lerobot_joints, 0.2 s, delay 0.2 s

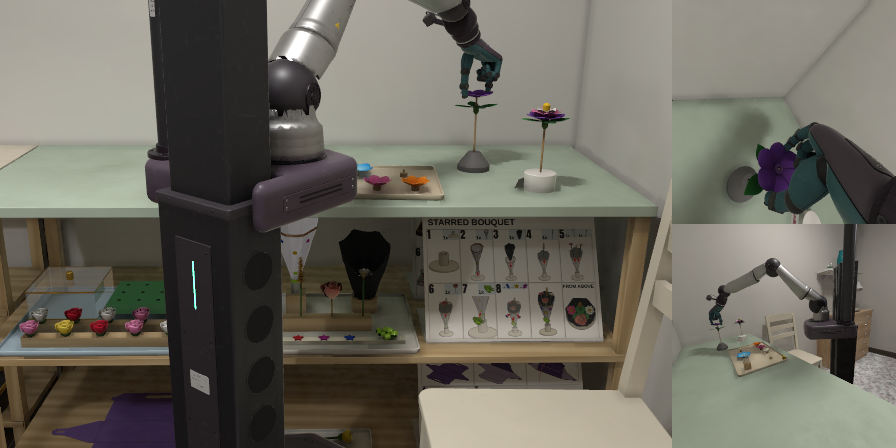R joints -11 49 -16 58 1 37 18, 774 23 975, 1 0 -100, 97 -24 1, 43, tips 15 6 124, 15 86 125, 6 43 71, -10 41 63, -21 39 57. Torso joints 636. Base. Camera -875 -860 1243, 74 59 -31, 63 -78 1
{"j1.pos": -11.2, "j2.pos": 49.3, "j3.pos": -15.7, "j4.pos": 58.3, "j5.pos": 0.9, "j6.pos": 37.3, "j7.pos": 18.1, "grip.pos": 45, "thumb_x.pos": 15.0, "thumb_y.pos": 6.4, "thumb_z.pos": 124.5, "index_x.pos": 14.9, "index_y.pos": 86.0, "index_z.pos": 125.2, "middle_x.pos": 6.2, "middle_y.pos": 43.4, "middle_z.pos": 71.1, "ring_x.pos": -9.5, "ring_y.pos": 40.9, "ring_z.pos": 62.9, "little_x.pos": -21.5, "little_y.pos": 39.2, "little_z.pos": 57.3, "t1.pos": 636.2, "forward.pos": 0.0, "left.pos": 0.0, "turn_left.pos": 0.0}

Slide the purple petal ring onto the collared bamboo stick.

{"j1.pos": -11.2, "j2.pos": 50.1, "j3.pos": -15.7, "j4.pos": 59.4, "j5.pos": 0.9, "j6.pos": 35.3, "j7.pos": 18.4, "grip.pos": 41, "thumb_x.pos": 15.0, "thumb_y.pos": 8.6, "thumb_z.pos": 124.5, "index_x.pos": 14.9, "index_y.pos": 83.0, "index_z.pos": 125.2, "middle_x.pos": 6.1, "middle_y.pos": 43.5, "middle_z.pos": 71.5, "ring_x.pos": -9.6, "ring_y.pos": 41.1, "ring_z.pos": 62.8, "little_x.pos": -21.3, "little_y.pos": 39.2, "little_z.pos": 57.2, "t1.pos": 636.2, "forward.pos": 0.2, "left.pos": 0.0, "turn_left.pos": 0.0}
